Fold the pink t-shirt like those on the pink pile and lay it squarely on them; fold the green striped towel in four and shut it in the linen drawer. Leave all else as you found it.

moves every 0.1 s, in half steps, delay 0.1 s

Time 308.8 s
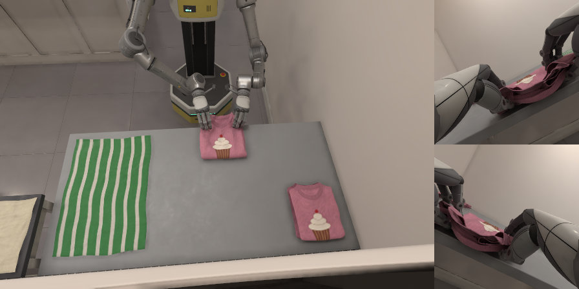C564 R496753401522573436503433425023t516532633i524570635m506572635r489569631e408694475 L531755403484573434497567574002t516463636i526445636m510443638r489448631e569761533

R498492501t500505499i500497499m500498499r500498500 L498490504t506458480
Rt500506499i500496499m500497499r500498500 L499490503t506458480
R500498500t500506498i500496499m500497499r500498500 Lt506458480
R500502500t500506498i500496499 L498494501t506458480
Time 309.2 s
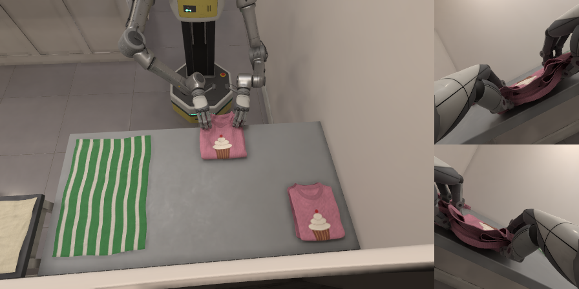C564 R496752401522573435503433426013t517538632i524567634m506569634r489567631e408693475 L530753403484573433497567574002t516463636i526445636m510443638r489448631e570761533

Rt500506498i500496499m500497500r500498500 Lt506458480
Rt500506498i499496499 Lt506458480
Rt500507498i499495499 L499496503t506458480
Rt500507498m500498499r500499500 Lt506458480
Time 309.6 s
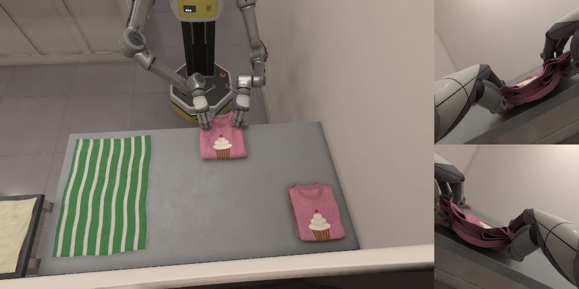C564 R496753401522573435503433426009t517541631i524565634m506567634r489565631e408694475 L530753403484573433497567574002t516463636i526445636m510443638r489448631e570761532

Rt500507498i500495499 Lt506458480
Rt500507498i500494498m500497499r500498500 Lt506458480
Rt500507498 Lt506458480
Rt500508498 Lt506458480
Rt500508498 Lt506458480
R499498503t500508498m500497500r500499500 Lt506458480
Rt500508497i499494498 Lt506458480
R500498504t500509497i499493498r500498500 Lt506458480
Rt500509497m500497499 L498496504t506458480
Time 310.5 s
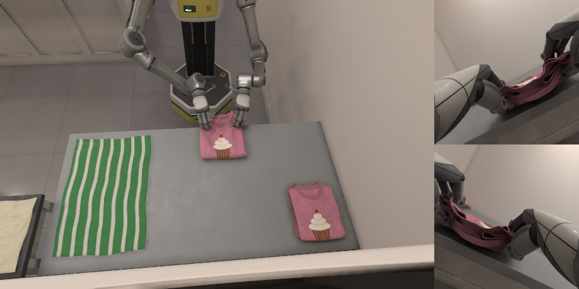C564 R496753401522573435503433426007t517542632i525565634m506565635r489563632e408694475 L530753403484573433497567574002t516463636i526445636m510443638r489448631e570761532

Rt500509497 Lt506458480
Rt500509497 Lt506458480
Rt500509497m500496499 Lt506458480
Rt500509497i499492498 Lt506458480
Rt500510497 Lt506458480
Rt500510497r500499500 Lt506458480
Rt500511497r500498500 Lt506458480
Rt501511496i499492497m500496498 Lt506458480
Rt501511496 Lt506458480
Rt501511496i499491497 Lt506458480
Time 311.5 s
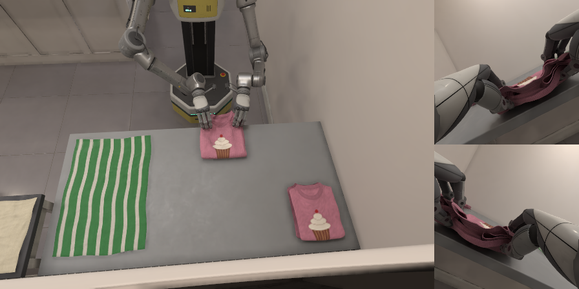C564 R496753401522573435503433426006t517542633i525564635m506564635r489560632e408694475 L530753404484573433497567574002t516463636i526445636m510443638r489448631e570761533

Rt501511496 Lt506458480
Rt501511496 Lt506458480
Rt501511496 Lt506458480
Rt501511496 Lt506458480
Rt501511496 Lt506458480
Rt501511496 Lt506458480
Rt501511496 Lt506458480
Rt501511496 Lt506458480
Rt501511496 Lt506458480
Rt501511496 Lt506458480
Rt501511496 Lt506458480
Rt501511496 Lt506458480
Rt501511496 Lt506458480
Rt501511496 Lt506458480
Rt501511496 Lt506458480
Rt501511496 Lt506458480
Rt501511496 Lt506458480
Rt501511496 Lt506458480
R497492499t501511496e503492498 L499494498t506458480
R500486496t501511496 L499486494t506458480
R499480491503500501500t501511496 L499478491502500499500t506458480e510482478
R500476488t501511496 L500474488503500501500t506458480e517472473
R499470487503500501500t501511496 L500472488504500500500t506458480e522468470
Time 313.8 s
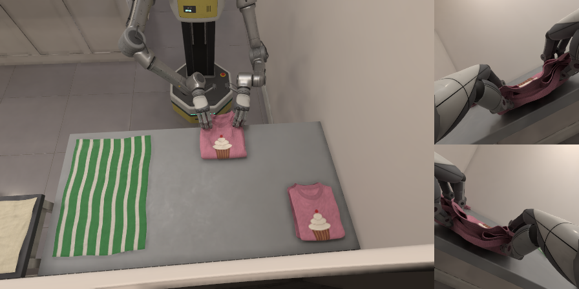C564 R496751400522573436503434425006t517542633i525564635m506564635r489560632e409692474 L530751402484573434497567574002t516463636i526445636m510443638r489448631e570760530

R501468486503500501500t501511496 L501470486t506458480e527464467
R501464486504500500500t501511496 L501464486504500500500t506458480e532456464
R501464486504500500500t501511496 L501462486t506458480e535452462
R500458488504500500500t501511496 L500458488504500500500t506458480e528454464
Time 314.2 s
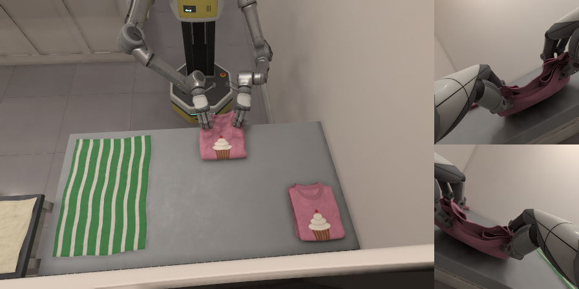C564 R496745397522575438504436424006t517542633i525564635m506564635r489560632e409687474 L530745399484575436497565576002t516463636i526445636m510443638r489448631e575753525

R499454491504500500500t501511496 L499456491505500501500t506458480e523456465
R498452497505500501500t501511496 L497452495507502500500t506458480e526450466
R497450499507500500500t501511496 L499450498507500500500t506458480e524450467
R500446500507498500500t501511496 L498444501507500500500t506458480e522448468
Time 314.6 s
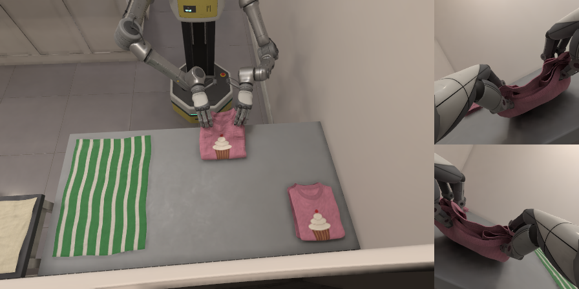C564 R497737394522577440504438421006t517542633i525564635m506564635r489560632e408680474 L531737397484577439496562579002t516463636i526445636m510443638r489448631e581744518

R498442501509498499500t501511496 L499442503509500499500t506458480e524442467
R499440503510498501500t501511496 L498442501510500501500t506458480e521440466
R499440503510500501500t501511496 L498440501510500501500t506457480e517438466
R498440501510500501500t501511496 L498442501510500501500t506457480e517434466
